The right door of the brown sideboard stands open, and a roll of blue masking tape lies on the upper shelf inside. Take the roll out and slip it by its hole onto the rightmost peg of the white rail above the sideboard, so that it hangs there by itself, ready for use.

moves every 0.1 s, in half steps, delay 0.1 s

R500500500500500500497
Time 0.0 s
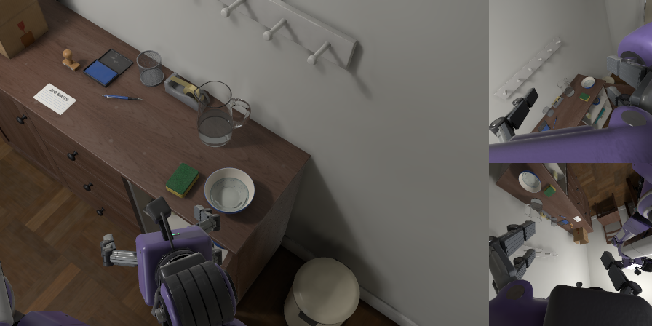C560 R472678321467573560406479474128e502704240 L377685377591529528520528406128e299729414

R509508513496504505500
R525518536490510508492
R537532557484514515500
R542542570484516521487
R543552573485516524500
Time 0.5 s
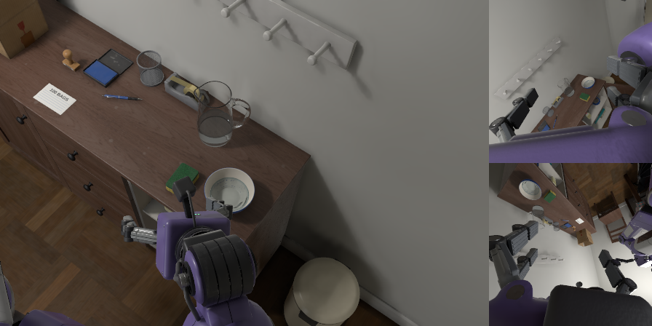C560 R479684332464576555407466486115e500699241 L377685377591529528520528406128e299729414

R543560573486516526495
R540566571488516530500
R534570569492516532494
R530576564495514531500
R526582558496514531494
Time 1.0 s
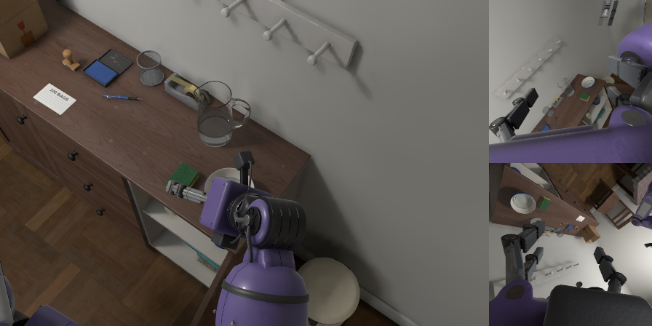C560 R489703351451570552420441503104e499694245 L377685377591529528520528406128e299729414

R520588551500516533500
R517592545503518532494
R514594537503518532500
R507596532504520530494
R502600525504522529500
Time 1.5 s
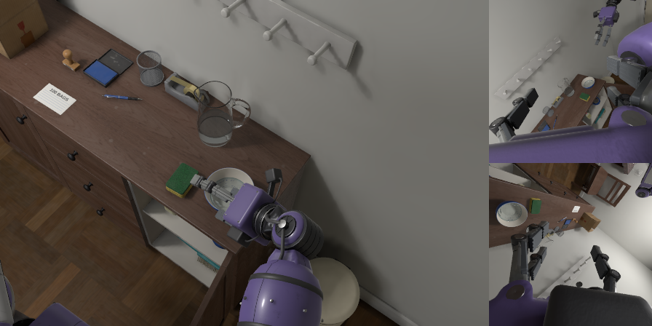C560 R494729363441552561443419514085e502699246 L377685377591529528520528406128e299729414

R498602519505524527494
R494602513504526524500
R489602506504528524494
R484600501505530522500
R483598499505532518494e501540474
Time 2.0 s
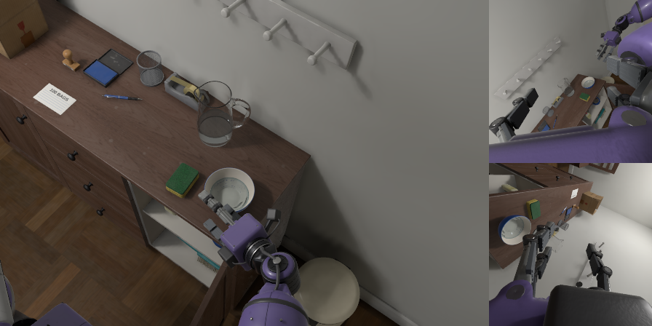C560 R492757366448536577468408521073e504711240 L377685377591529528520528406128e299729414

R479594497502532514500
R477594494500534513494
R474592495500534513500
R473590492499534511495
R470586493498536510500
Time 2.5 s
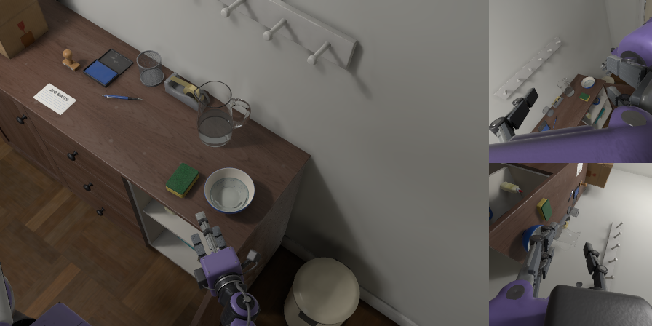C560 R485783365471529591488404527055e503732231 L377685377591529528520528406128e299729414

R468582494498536510494
R466580497497534507500
R465580499495534506500
R466580502493534506500
R465578504493534506500e409650496
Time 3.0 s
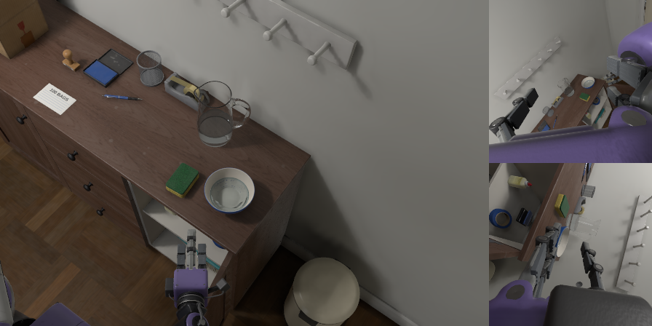C560 R477804364498531595504405531048e494764224 L377685377591529528520528406128e299729414

R464578507493536506500e393648508
R464578512491536505497e383636523
R465576519489534504500e381620538
R465576523489532506500e382602549
R467572529489528506500e391584555
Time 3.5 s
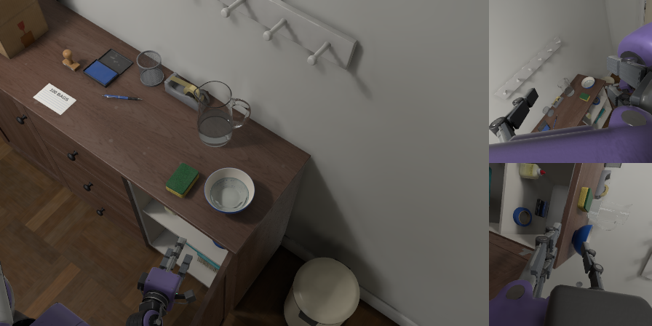C560 R466828368530540587520409535046e457808231 L377685377591529528520528406128e299728414

R472566531487526505500
R477558531487524505500
R480552533489520506500
R487536523491514505500
R496514509
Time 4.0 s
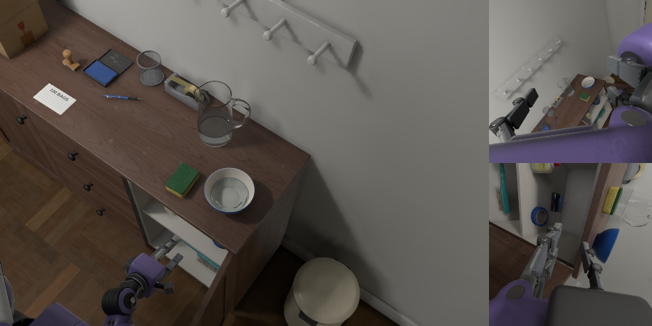C560 R460843376545550574532414539045e436821247 L377685377591529528520528406128e299729414

hold
hold
R500500500
R500506500499500502500 L501504503
R498516499e497514501 L501514503e496514498
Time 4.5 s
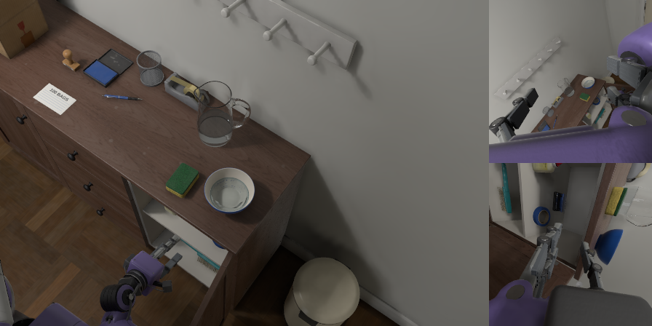C560 R460844376544551574533414540045e436821247 L377686377591529528520528406128e299729414

R499528497e496528500 L501528503e492526498
R499538497e496538500 L502536501499500502500e492534498
R500544500500500500500e494540499 L500544500e496540500
R500552500e491540500 L500552500e502550505
R500546500e494540499 L500546500e502546505
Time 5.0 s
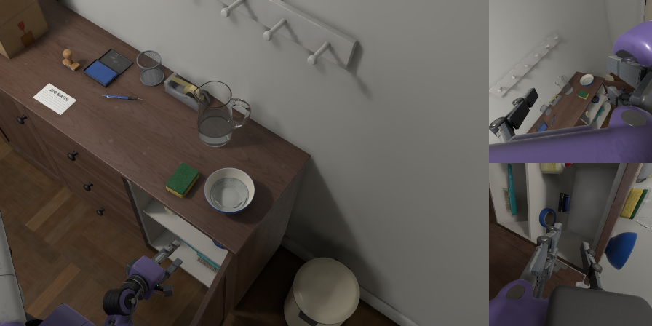C560 R460856376544552573533415540045e434831247 L377697378591530528520528406128e298740414

R500538500e497540501 L500538500e499538502
R500538500e497540501 L500540500e499540502
R502542501e496538500 L503544503498500499500e501544503
R502538501e497536501 L506542507497500501500e501542503
R500536500e497536501 L507542510497500503500e503540503
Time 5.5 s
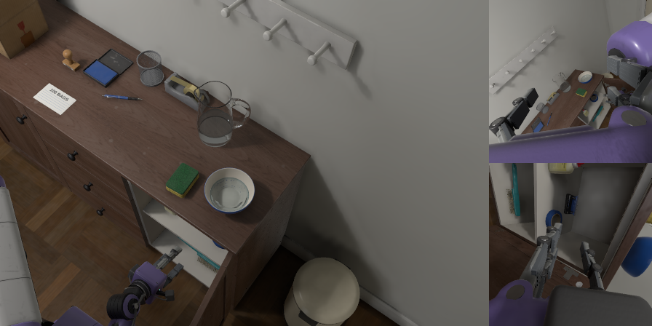C560 R460867376544552573533415540045e433842247 L378709379591530528520527406128e298751415

R500538500e497538501 L507544510497500503500e504542506
R499542502e496538500 L508548510497500503500e504544506
R499538502e496536500 L508546510497500503500e504542506
R500538500e496536500 L507544510497500503500e504542506
R502538501e497536501 L507544510497500503500e504542506
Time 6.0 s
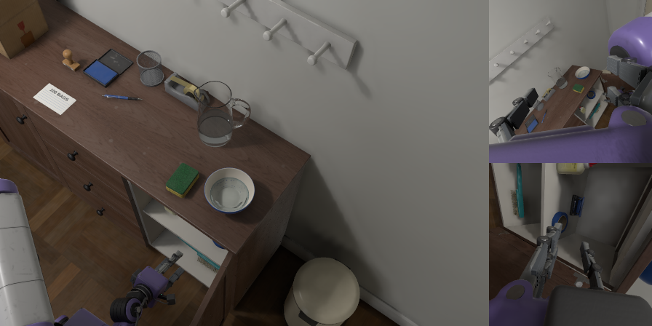C560 R460878376544552573533415540045e432852247 L380722381590533527519525405128e300763417

R502538501e496536500 L508544510e504542506
R502534501e496536500 L508542510497500501500e502540505
R500526500501500498500e497536501 L505532509497500503500e499530502
R500514500e497526501 L502518505e497516501
hold
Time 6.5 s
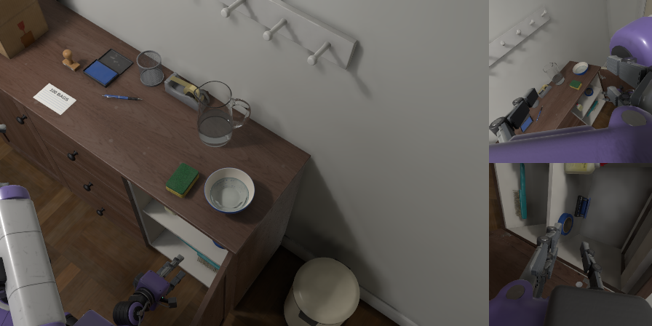C560 R460886376544551574532414540045e432862247 L382731384590536526518522404128e300772418

hold
R500502500
hold
hold
R504516524493506506500
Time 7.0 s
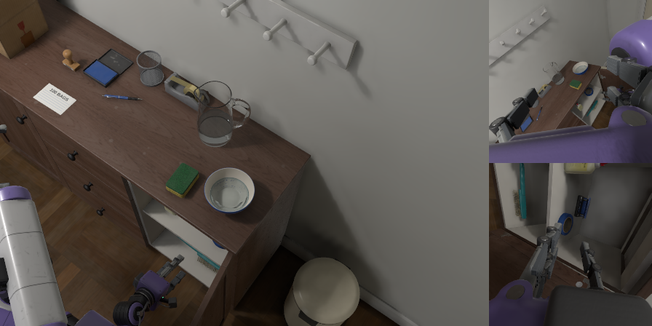C560 R460886376545551574532414540045e432862247 L381731384590536526519523404128e300772418

R509534548486514511500
R513542561483518514500
R517546563480518515500
R522546561480518515500
R524544557483516514500
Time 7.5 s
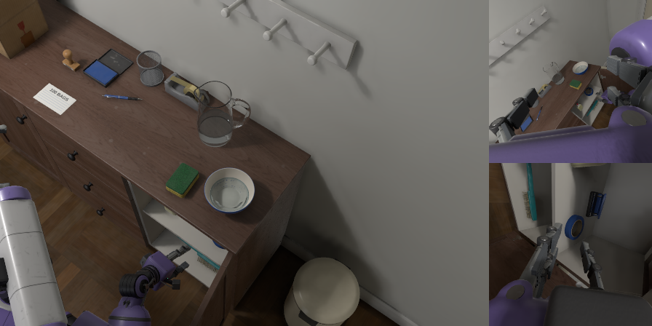C560 R465897392548567557549426546045e429868274 L381731384590536526519523404128e300772418

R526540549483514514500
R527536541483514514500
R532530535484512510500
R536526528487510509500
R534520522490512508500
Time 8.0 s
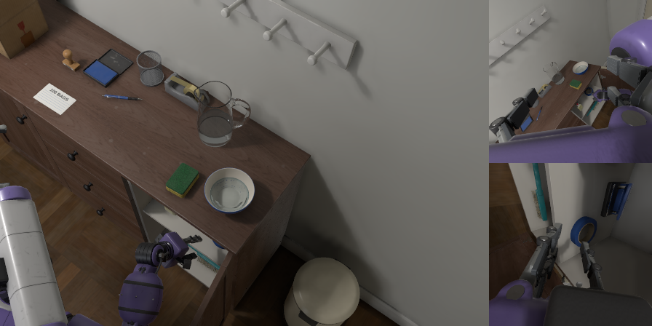C560 R474907403545580540563440549045e433867296 L381731384590536526519523404128e300772418

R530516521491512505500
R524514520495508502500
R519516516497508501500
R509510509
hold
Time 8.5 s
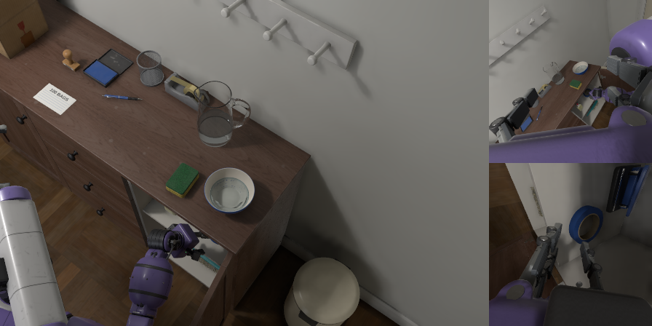C560 R479911408546583532568444547045e435865306 L382731384590536526519523404128e300772418

hold
hold
R485506513498496499500
R472512527498492499500
R469512530500490500500
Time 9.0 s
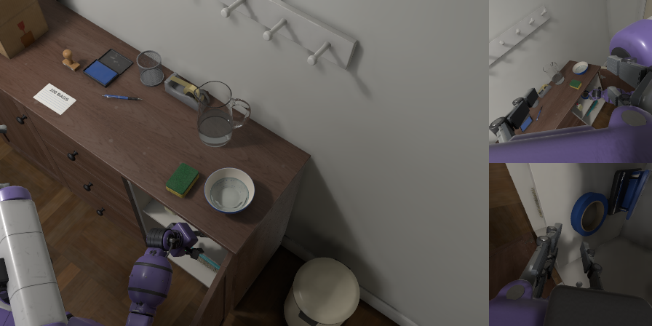C560 R476912411546583533567444549045e435865308 L381731384590536526519523404128e300772418

R470510526500492500500
R475508521500494500500
R481506518501494498500
R490504508
hold
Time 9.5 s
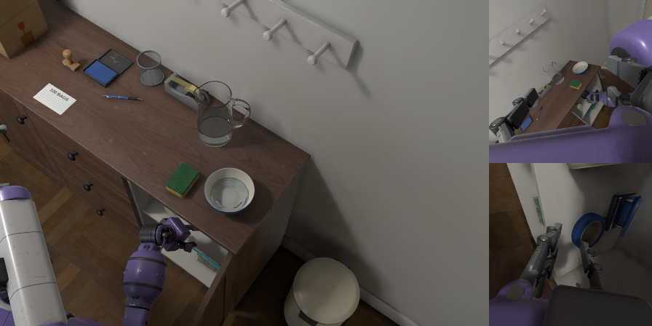C560 R470914416544582536563443553045e433864310 L381731384590536526519523404128e300772418

R500500500
hold
R504502502499500502500
R518510513498500504500
R535516525497500507500
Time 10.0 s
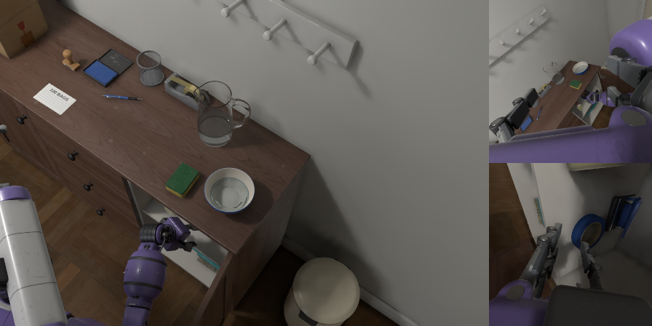C560 R472915417543583535564444553045e435864312 L381731384590536526519523404128e300772418

R539522529495500511500
R534524527492498512500
R522520519490498513500
R513514510490500513500
R509512504490500513500
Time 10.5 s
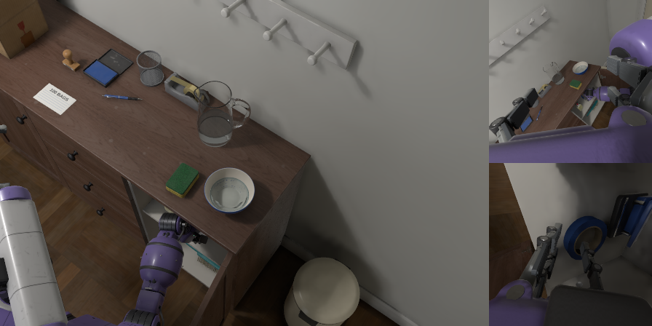C560 R480920423533590528569456557045e442858324 L381731384590536526519523404128e300772418

R505512503490500511500
R504508502492500507500
R501506503495500506460
R502506501498500504460
R502508501499500502460
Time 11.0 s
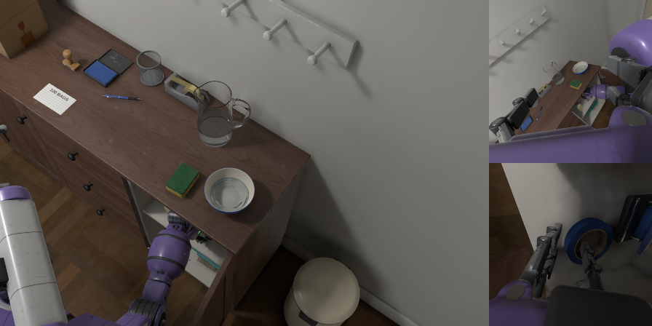C560 R481923424527594523572465560045e445855329 L381731384590536526519523404128e300772418

R500508500
R502510501500500500460
R500506500500500500472
hold
hold
